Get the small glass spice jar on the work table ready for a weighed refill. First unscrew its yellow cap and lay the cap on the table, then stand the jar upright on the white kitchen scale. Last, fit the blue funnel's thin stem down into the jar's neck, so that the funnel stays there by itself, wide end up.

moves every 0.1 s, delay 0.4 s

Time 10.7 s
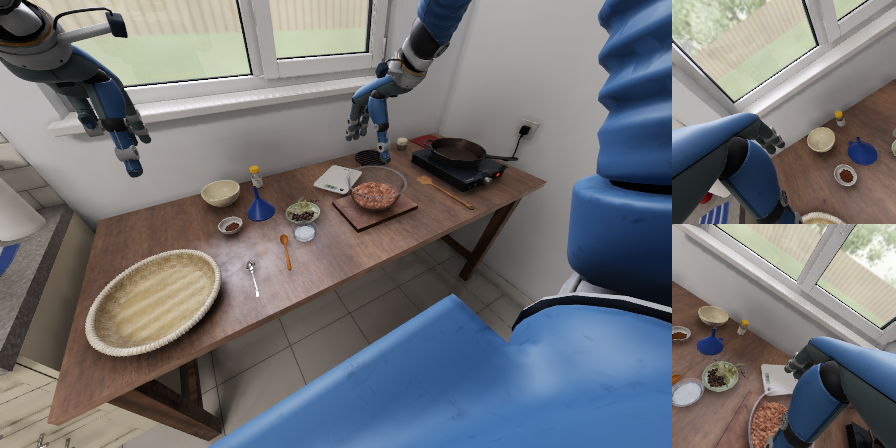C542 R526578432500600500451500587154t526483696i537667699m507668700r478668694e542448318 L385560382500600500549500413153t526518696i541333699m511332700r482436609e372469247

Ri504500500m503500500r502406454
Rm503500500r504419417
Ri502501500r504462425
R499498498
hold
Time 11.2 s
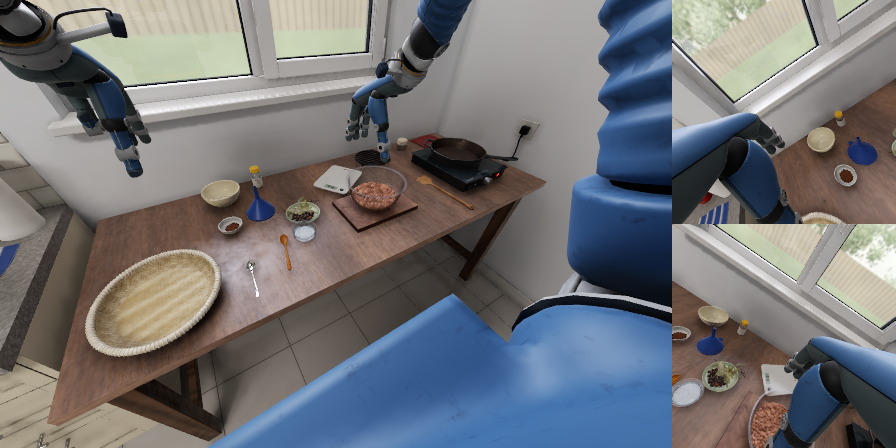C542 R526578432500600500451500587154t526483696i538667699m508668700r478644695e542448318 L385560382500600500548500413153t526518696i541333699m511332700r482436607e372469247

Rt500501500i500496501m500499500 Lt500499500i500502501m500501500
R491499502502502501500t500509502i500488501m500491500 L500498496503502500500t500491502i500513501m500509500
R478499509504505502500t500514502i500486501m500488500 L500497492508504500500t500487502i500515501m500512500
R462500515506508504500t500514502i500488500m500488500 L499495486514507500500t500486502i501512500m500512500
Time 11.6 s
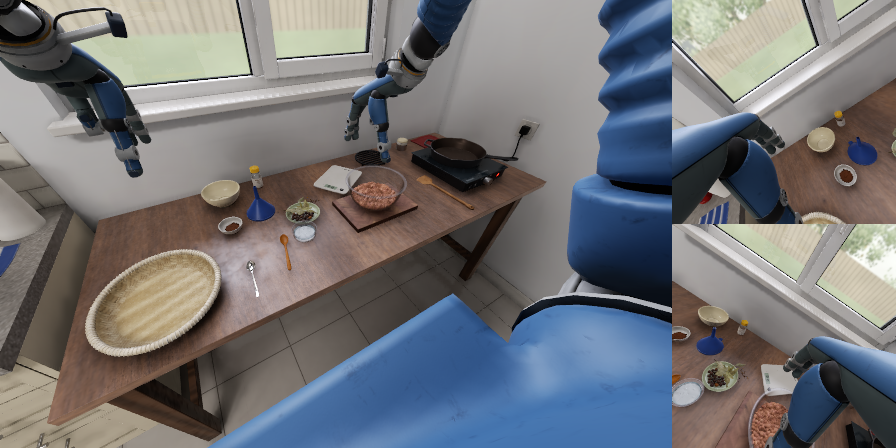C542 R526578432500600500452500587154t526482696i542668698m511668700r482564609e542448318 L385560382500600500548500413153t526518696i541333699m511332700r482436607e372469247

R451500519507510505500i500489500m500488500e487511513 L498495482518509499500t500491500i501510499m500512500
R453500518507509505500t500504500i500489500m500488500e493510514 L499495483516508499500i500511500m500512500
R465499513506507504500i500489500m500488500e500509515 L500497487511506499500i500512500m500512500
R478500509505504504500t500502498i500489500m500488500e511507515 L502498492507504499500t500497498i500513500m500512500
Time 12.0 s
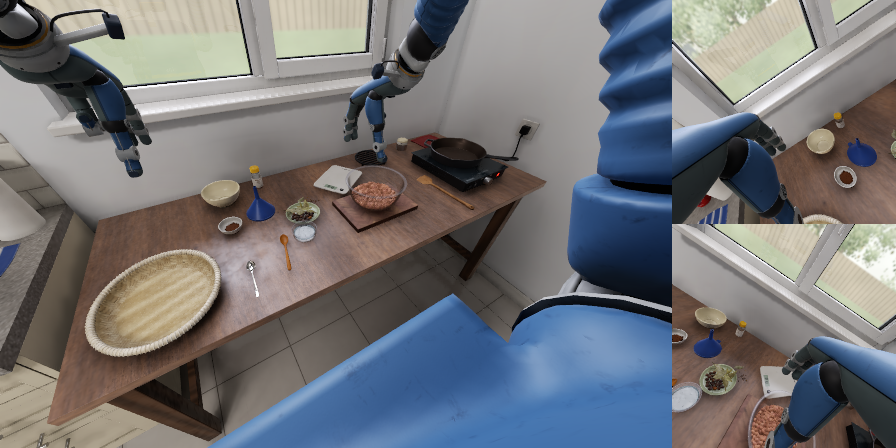C542 R523578434499600501454498589143t526489698i541656700m511660700r482564607e541448318 L385560382500600503547503412142t527511698i541346700m511340700r482436607e370468244

R485500508504503505500t500508499i500488500m500488500e519506517 L501499495505503499500t500490500i500512500m500512500
R485499507503503505500t500511500i500488500m500488500e524507519 L502499494505503499500t500487500i500512500m500512500
R485500506502503504500t500511500i500489500m500488500e538508524 L500498494505503499500t500488500i500512500m500512500
R483500506502503504500t500511500i500495500m500495500e556513531 L500498493505503499500t500489500i500512500m500512500
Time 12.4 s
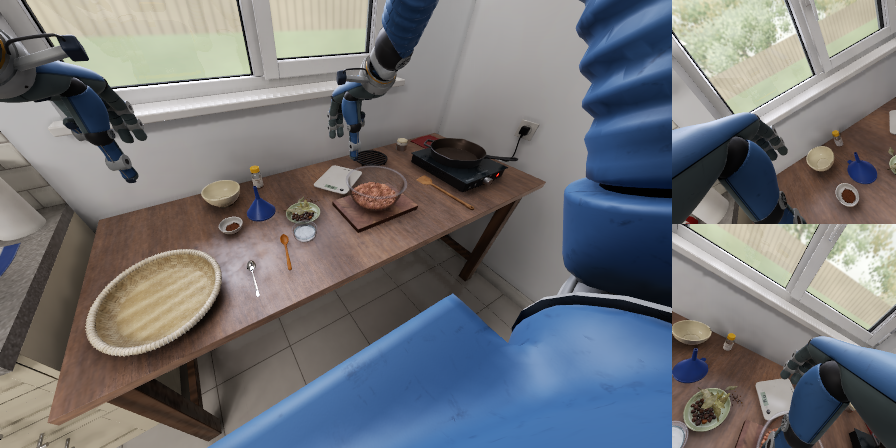C542 R508579442494599509464490593119t527499699i541642700m511645700r482564607e538450321 L385558378501597524538522410118t527501698i542359700m511355699r482436607e363467231

R479499508503504506500t500511500i500496500m500495500e568522539 L499498492507504499500t500489500i500505500m500512500
R475497511503505508500t500511500m500496500e560528540 L501498491508505500500t500489500i500504500m500505500
R473498513503505510500t500499500i500499500m500499500 L501498490510506500500t500489500m500504500
R469499515502505512500t500506499i500496499m500495499r500501498 L500498489511507499500t500489500
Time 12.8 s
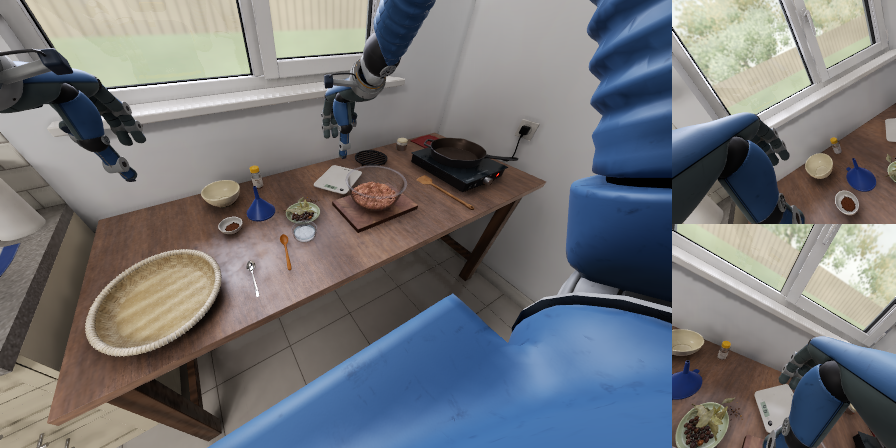C542 R501580444490599512469486594094t527509698i541627700m511630700r482564607e546451324 L385558377503595531534528410091t527489698i542374700m511370700r482436607e359469226

R462501518502507515500t500504500i501500500m501499500r500500499 L498499486513510499500t500497500i500503500m500504500r500500499
R455501521502508519500 L498498484515513499500i500501500m500501500
R452502522503509521500t500504500i500499500m500499500 L498498482516515499500t500497500i500502500m500502500
R453502522503509522500t500502500i500501500m500501500r500500501 L498497482516516498500t500488498i499504499m500504498r500499496
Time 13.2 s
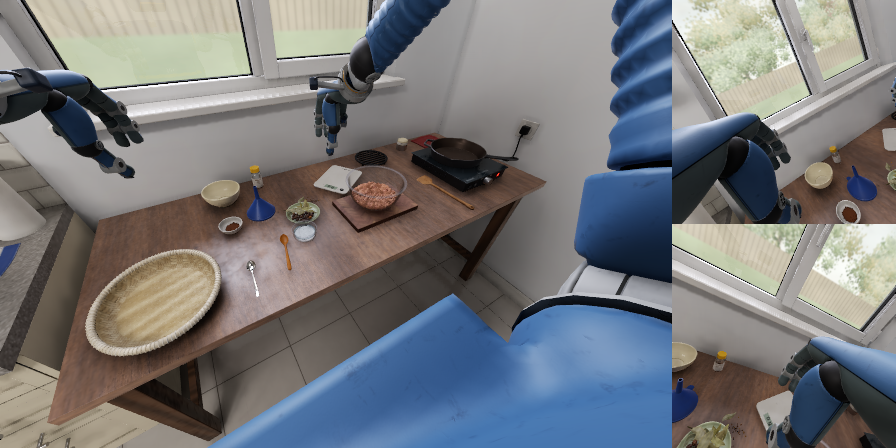C542 R492580449485598516477481595078t527521698i541624700m511625700r482564607e566457335 L385556375504591540529537412069t527476698i542381700m511380700r482436607e351475220

R455503522502508522500 L499497483515517498500t500499500i500499500m500499500r500500501
R458504520500508523500 L499497483515517499500t500501500r500500501
R461504519499507523500 L498496483515518500500
R465504517498507523500 L497496483514518500500
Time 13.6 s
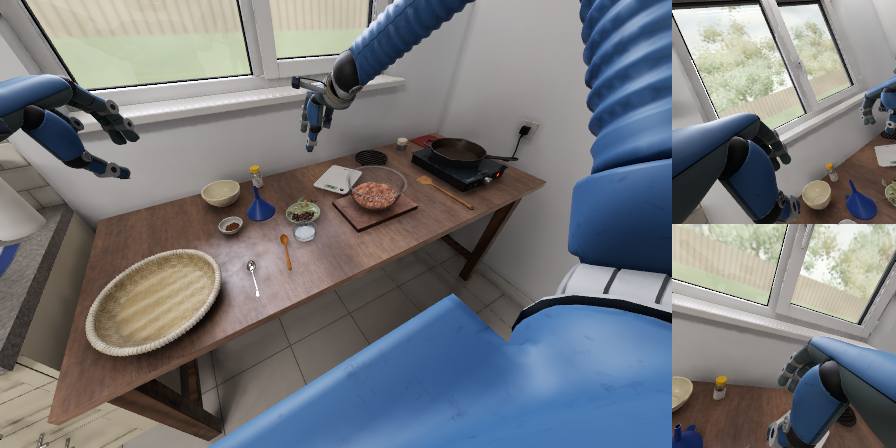C542 R477581457468593520491476597073t527525698i542623700m511623699r482564606e574471348 L386555371511583555516553417062t527472698i542384700m511383700r482436606e337493209

R468504516498507523500 L497495483512519501500
R470505514497507523500 L497495484510520502500
R471505513496507523500 L498495485510520503500
R471505514496507522500 L498495485509520504500
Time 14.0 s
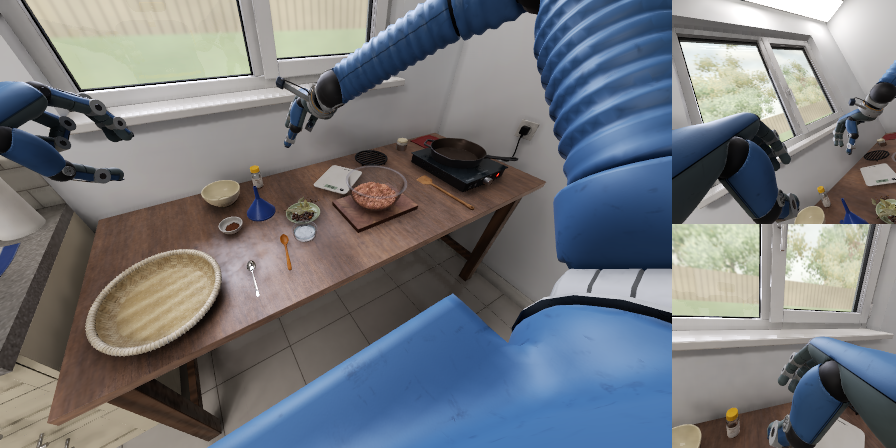C542 R460582465448582525508476597072t527526698i542624700m511624699r482564607e576488360 L386554366523572566499568427059t527468698i542383700m511382699r482436606e328515197

R470506513496506522500e484554518 L499494485508520504500
R470506512497506521500 L499492485507520505500
R474506510497506519500 L500492486504520507500
R480504507498505516500 L501492486502520509500
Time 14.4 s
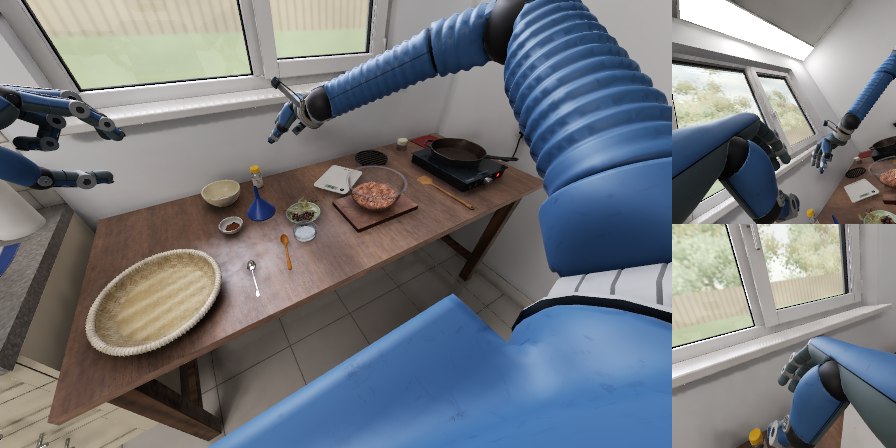C542 R448582472431567528523484596072t527526698i542624700m511624699r482564607e575504368 L386552360537564568480577439060t527468698i542383700m511382699r482436606e325531192

R488503503 L502490487500520511500
L502490486499519512500
R499500497500499502500 L503489486497518513500
L504489486496517514500
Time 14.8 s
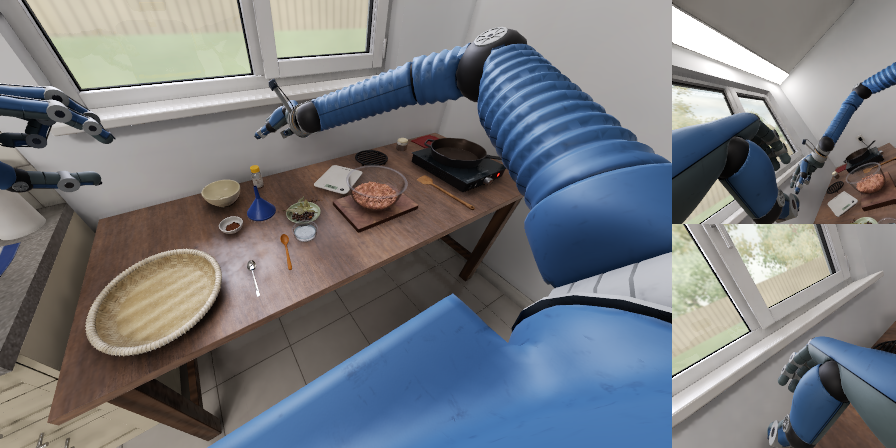C542 R437583478419549531534496594072t527526698i542624700m511624699r482564607e571519373 L386550355549561562460579454060t527468698i542383700m511382699r482436606e325536194

L505488487494515516500
R500499498500500500500 L505488488492513517500
R500499499 L505487487491512518500
L505487487490511518500
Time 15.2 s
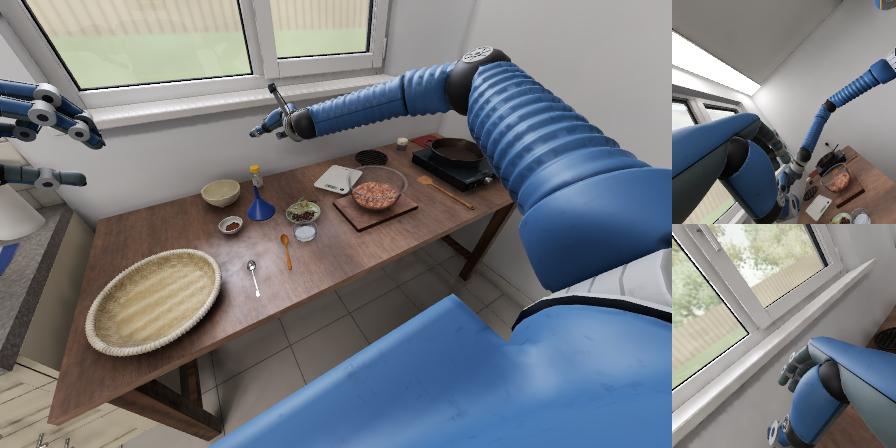C542 R433583479416543533536499593072t527526698i542624700m511624699r482564607e569524373 L386548349554568550440572467060t527468698i542383700m511382699r482436606e326530202

L506488487489509519500
L507489487488507519500
L508489487488505519500
L508489488487503519500
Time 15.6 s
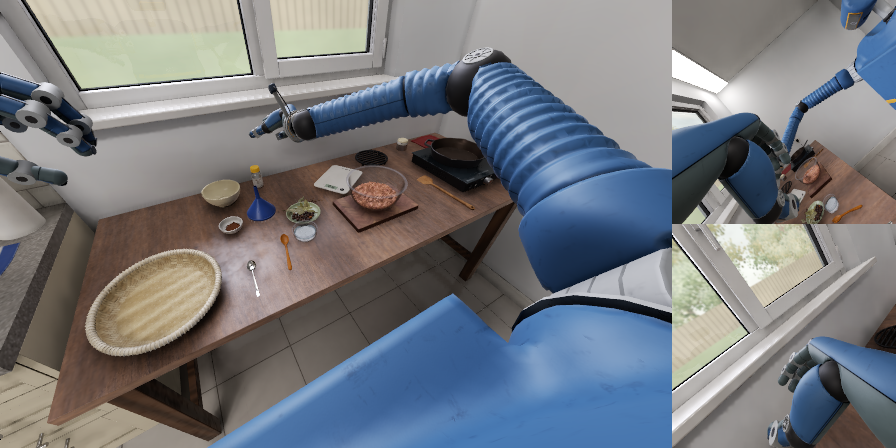C542 R433583479416542533536500593072t527526698i542624700m511624699r482564607e569524374 L386545343547581536421556474060t527468698i542383700m511382699r482436606e329519210

L507489488487502520500e522464528
L507490489487501519500
L506491490489501517500
L505493492491501513500
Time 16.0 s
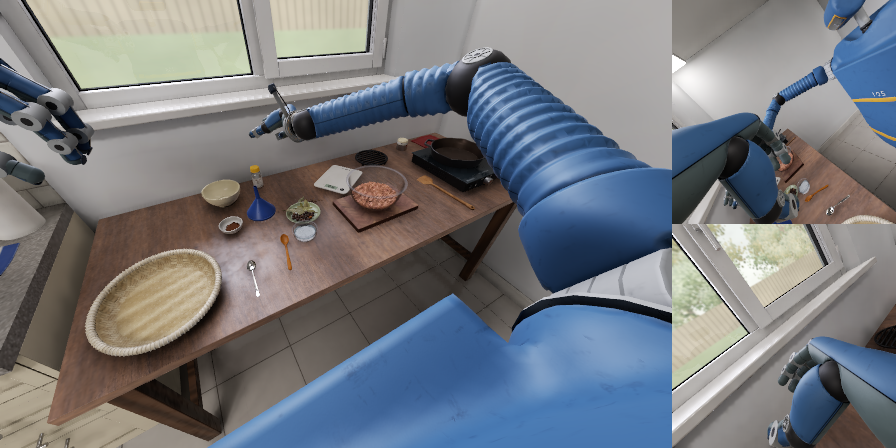C542 R433583479416542533536500593072t527526698i542624700m511624699r482564607e569524373 L387543338529593520409534477060t527468698i542383700m511382699r482436606e334506217

L504495494495501508500
hold
hold
hold
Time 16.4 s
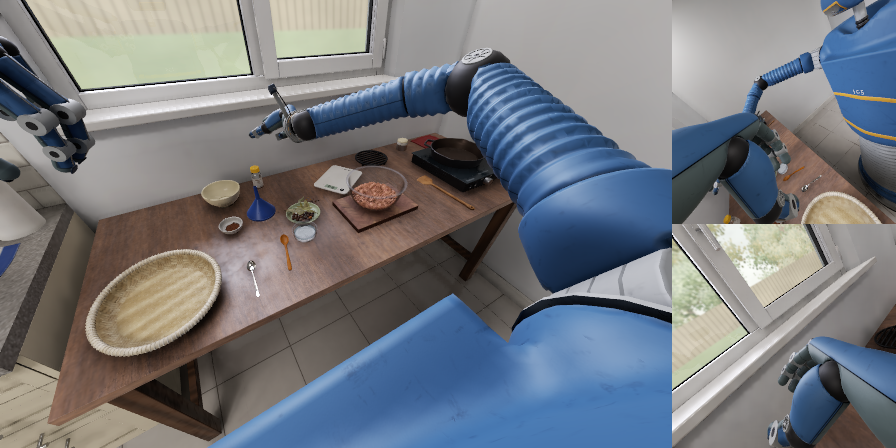C542 R433584479416542533536500593072t527526698i542624700m511624699r482564607e569524374 L387541333507600504404508475060t527468698i542383700m511382699r482436606e341493223

hold
hold
hold
R501497498 L501498498
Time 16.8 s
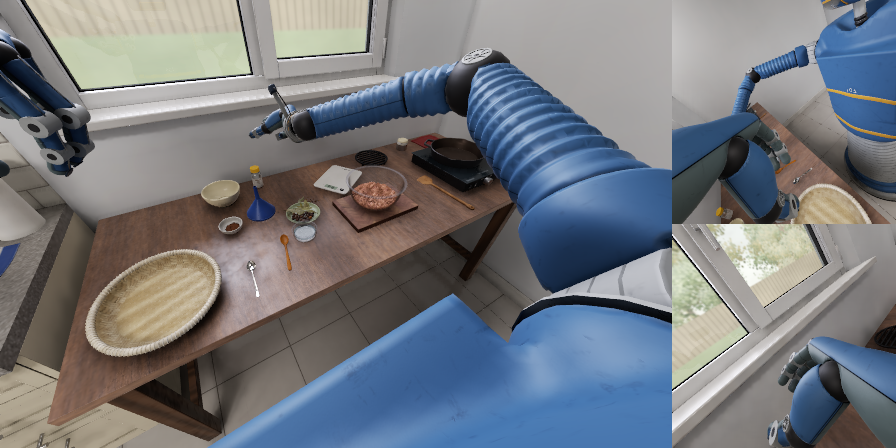C542 R433584479415542533536500593072t527526698i542624700m511624699r482564607e569524373 L387540332500600500403500475060t527468698i542383700m511382699r482436606e344489225

R501496497 L502498497
hold
hold
hold
L500498499
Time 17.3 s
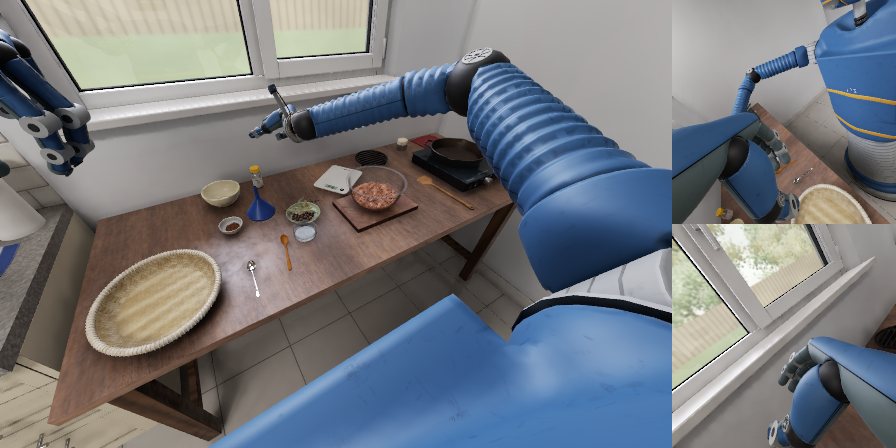C542 R433584479416542533536500593072t527526698i542624700m511624699r482564607e569524373 L388540331500600500403500476060t527468698i542383700m511382699r482436606e344489225

hold
R501499498 L501499499
R501503498e492510501 L501503498e502508510
R501509499e492517501 L501510498e502515510
R501517499e492524501 L500517498e502522510
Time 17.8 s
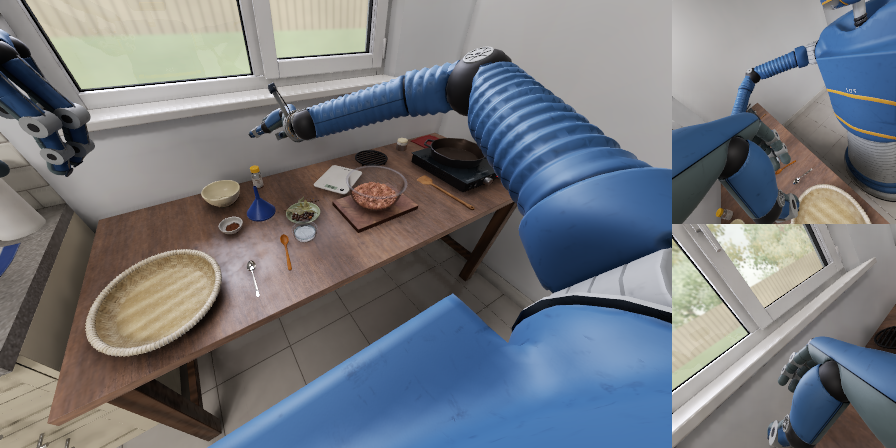C542 R433583479416542533536500593072t527526698i542624700m511624699r482564607e569524373 L388540331500600500403500475060t527468698i542383700m511382699r482436606e344489225

R500523499e492529501 L500523499e502526510
R500528499e492533502 L500528499e501529510
R500530498e491534502 L501530499e500530509
R500526499e492532502 L501527498e500529509
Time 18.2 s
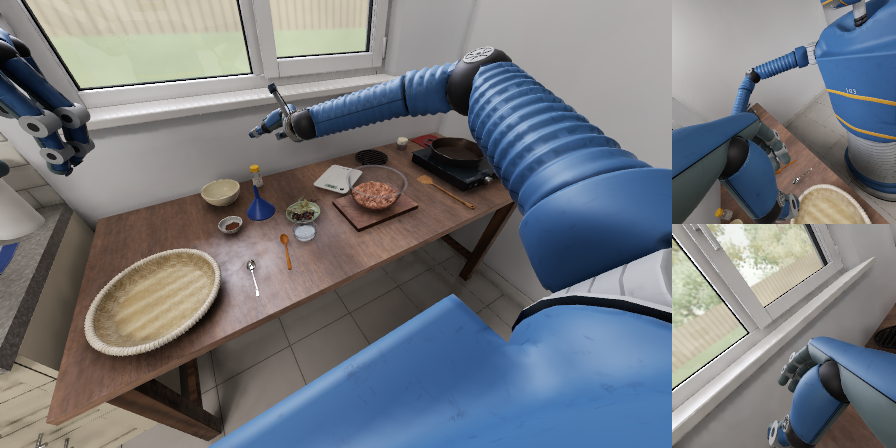C542 R433583478416543533536500593072t527526698i542624700m511624699r482564607e569524374 L388540331500600500403500476060t527468698i542383700m511382699r482436606e343489225

R501522498e492529501 L501524498500500500500e501527509
R501521499e492528501 L500523498e502527509
R501523498e492528501 L500523498e502527509
R500522499e492528501 L500522499e502527509
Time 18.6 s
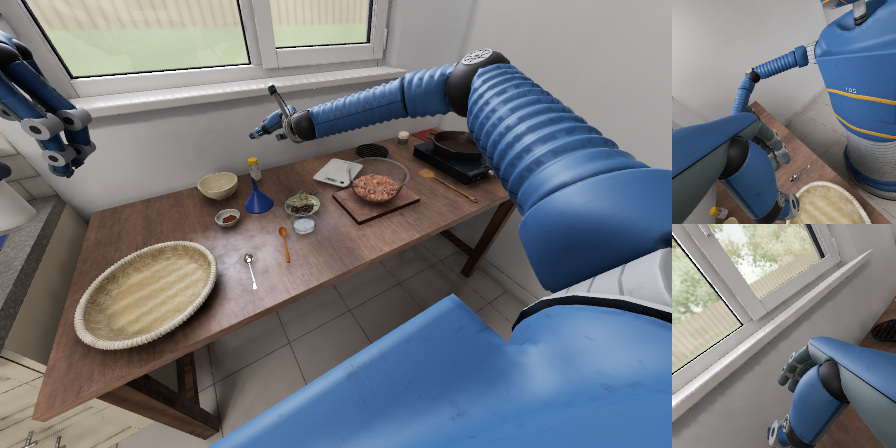C542 R433585479416543532536500593072t527526698i542624700m511624699r482564607e569525374 L388541331500600500403500476060t527468698i542383700m511382699r482436606e343490225

R500522499e492528501 L501522499e502527509
R501521499e492528501 L501523499e502527509
R501524498e492529501 L501525498e501528509
R501523498e492529501 L500524499e501527509
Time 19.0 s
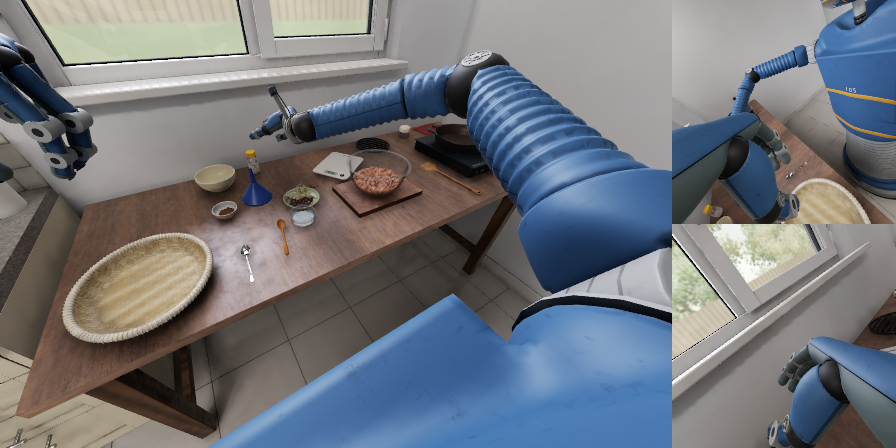C542 R433585479416542533536500593072t527526698i542624700m511624699r482564607e569525374 L388541331500600500403500476060t527468698i542383700m511382699r482436606e343490225

R500522499e492528501 L500522499e502526509
R500521499e492528501 L500521499e502526509
R500522499e492528501 L501522498e502527508
R501522499e493528501 L501522498e502528508
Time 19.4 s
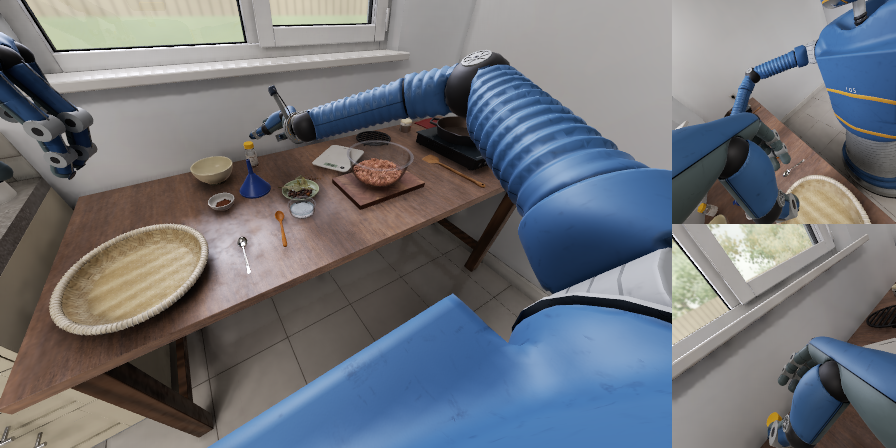C542 R433585479416543533536500593072t527526698i542624700m511624699r482564607e569525374 L388541331500600500403500476060t527468698i542383700m511382699r482436606e343490225

R501519499e493526500 L501519499e503527509
R501512499e493520500 L500513499e503521509
R501505498
L501501498
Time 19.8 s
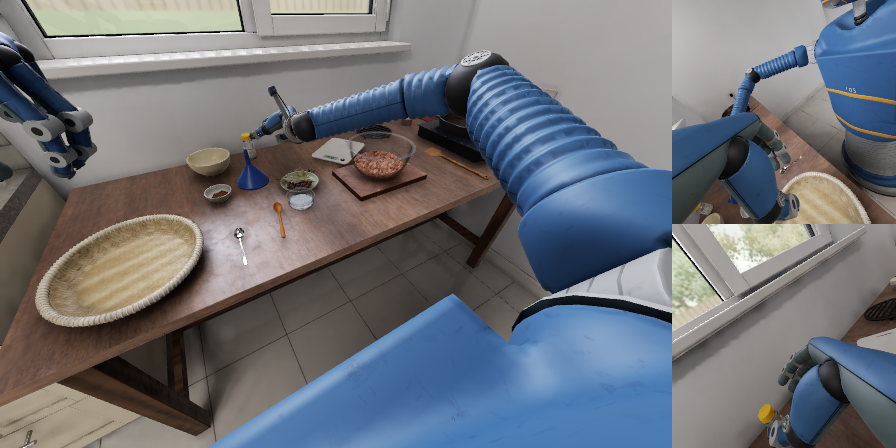C542 R433585479416543533536500593072t527526698i542624700m511624699r482564607e569525374 L388541331500600500403500476060t527468698i542383700m511382699r482436606e343490225

hold
R500500499
hold
hold
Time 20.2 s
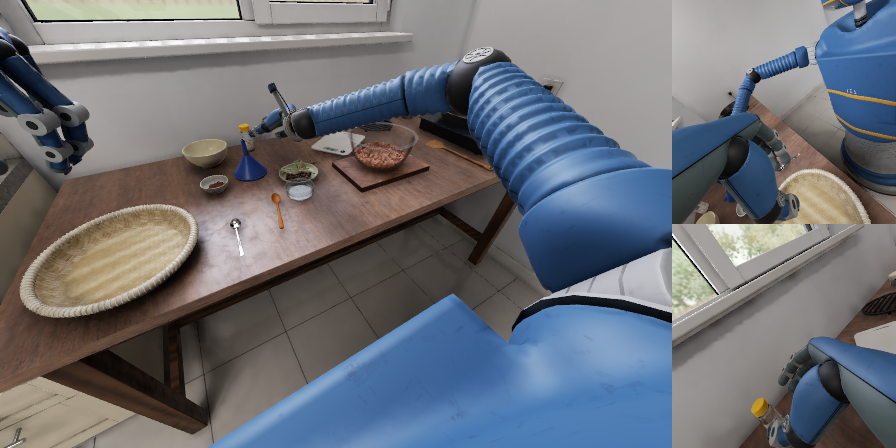C542 R433583479415542533536500593072t527526698i542624700m511624699r482564607e569524374 L388539332500600500403500475060t527468698i542383700m511382699r482436606e344489225

R494509503t500502500i500498500m500498500
R487519507t500504500r500500499
R478531511t500503500i500497500m500497500
R473534514t500507499i499496499m500497499
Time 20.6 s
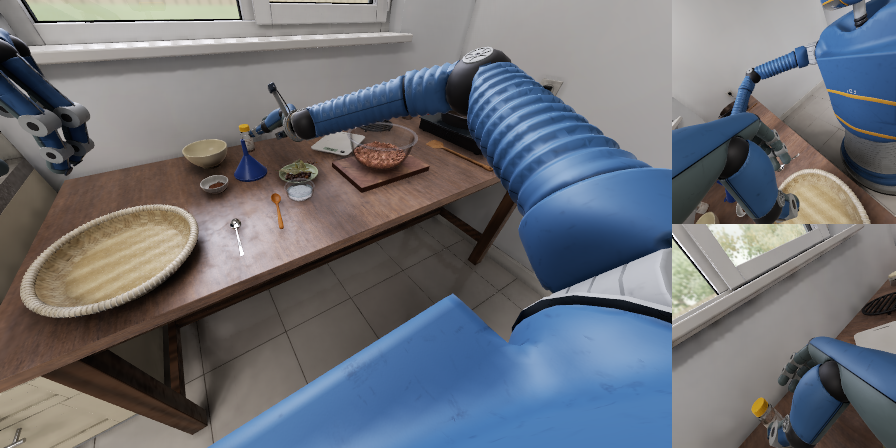C542 R433583479415542533536500593072t527526698i542624700m511624699r482564607e568524374 L388540332500600500403500476060t527468698i542383700m511382699r482436606e344489226

R470529513t501516498i499491499m500492499r500500496
R470519511t500502500i500499500m500499500r499500500
R476509507t500508499i500495500m500495500r500500498
R483504505t499496501i500499501m500498501r500500503
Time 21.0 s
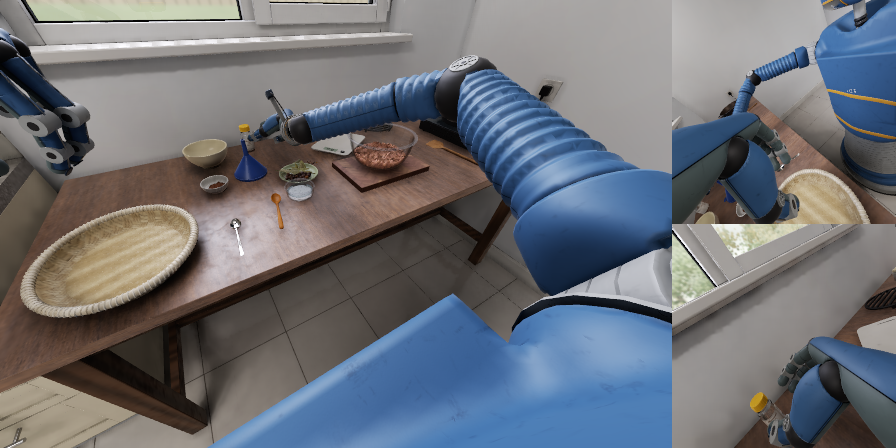C542 R429589481415543532535500594067t527529698i542622700m511622699r482565606e563528375 L388540332500600500403500476060t527468698i542383700m511382699r482436606e344489226

R489502503t499501500i500499500m500499500r500500501
R492501502t499496501i500500501m500499500r500500502 L501498499
R496501501
Ri500499500
